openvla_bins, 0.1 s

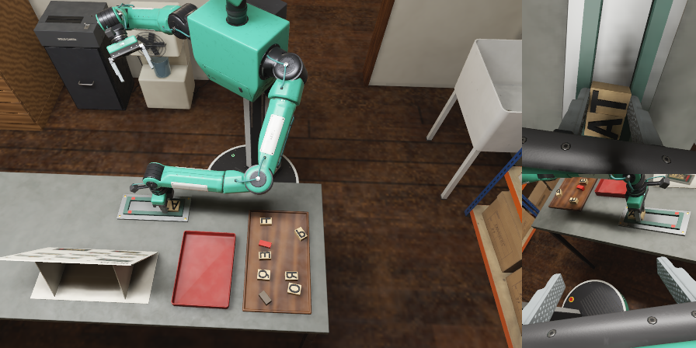R -469 -384 1485, 42 89 19, -89 45 -12, 110. L -379 123 1568, -1 56 83, 4 -82 56, 44. Base. Camera 1405, 0 -56 -83

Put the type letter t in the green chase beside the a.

128 128 128 128 128 128 255 128 128 128 128 128 128 143 128 128 128
